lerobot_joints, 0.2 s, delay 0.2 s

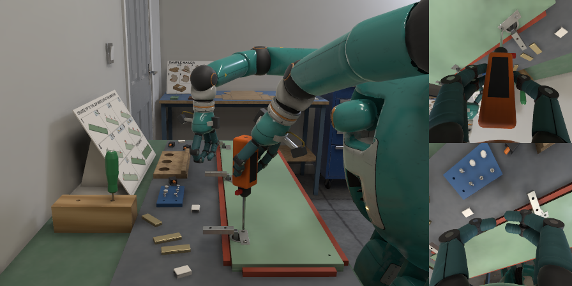R joints 92 52 -77 91 -88 83 -6, 508 -148 120, 0 0 -100, -44 -90 0, 12, tips 0 -15 129, 12 14 130, -12 15 130. L joints 104 76 -90 136 -109 50 140, 415 107 192, 39 -37 -85, 68 74 -1, 35, tips 0 25 145, 12 -27 146, -12 -27 146. Torso joints 472. Base. Camera 498 859 461, -2 -96 -27, -100 2 1
{"right_j1.pos": 91.6, "right_j2.pos": 51.6, "right_j3.pos": -77.4, "right_j4.pos": 90.6, "right_j5.pos": -88.3, "right_j6.pos": 83.2, "right_j7.pos": -5.6, "right_grip.pos": 10, "right_thumb_x.pos": 0.0, "right_thumb_y.pos": -15.3, "right_thumb_z.pos": 129.2, "right_index_x.pos": 11.5, "right_index_y.pos": 13.9, "right_index_z.pos": 130.3, "right_middle_x.pos": -11.5, "right_middle_y.pos": 14.6, "right_middle_z.pos": 130.5, "left_j1.pos": 103.6, "left_j2.pos": 75.9, "left_j3.pos": -90.0, "left_j4.pos": 136.0, "left_j5.pos": -108.8, "left_j6.pos": 49.9, "left_j7.pos": 139.8, "left_grip.pos": 28, "left_thumb_x.pos": 0.0, "left_thumb_y.pos": 25.3, "left_thumb_z.pos": 144.6, "left_index_x.pos": 11.5, "left_index_y.pos": -27.5, "left_index_z.pos": 146.4, "left_middle_x.pos": -11.5, "left_middle_y.pos": -26.8, "left_middle_z.pos": 145.8, "t1.pos": 471.9, "forward.pos": 0.0, "left.pos": 0.0, "turn_left.pos": 0.0}

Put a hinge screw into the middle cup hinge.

{"right_j1.pos": 89.8, "right_j2.pos": 43.1, "right_j3.pos": -78.9, "right_j4.pos": 68.9, "right_j5.pos": -89.3, "right_j6.pos": 80.4, "right_j7.pos": 18.0, "right_grip.pos": 10, "right_thumb_x.pos": 0.0, "right_thumb_y.pos": -15.9, "right_thumb_z.pos": 129.1, "right_index_x.pos": 11.5, "right_index_y.pos": 13.6, "right_index_z.pos": 129.8, "right_middle_x.pos": -11.5, "right_middle_y.pos": 14.7, "right_middle_z.pos": 130.4, "left_j1.pos": 108.3, "left_j2.pos": 77.0, "left_j3.pos": -88.9, "left_j4.pos": 136.2, "left_j5.pos": -103.2, "left_j6.pos": 52.2, "left_j7.pos": 140.1, "left_grip.pos": 16, "left_thumb_x.pos": 0.0, "left_thumb_y.pos": -4.4, "left_thumb_z.pos": 132.0, "left_index_x.pos": 11.5, "left_index_y.pos": 0.9, "left_index_z.pos": 135.6, "left_middle_x.pos": -11.5, "left_middle_y.pos": 0.2, "left_middle_z.pos": 135.0, "t1.pos": 472.5, "forward.pos": 0.0, "left.pos": 0.0, "turn_left.pos": 0.0}
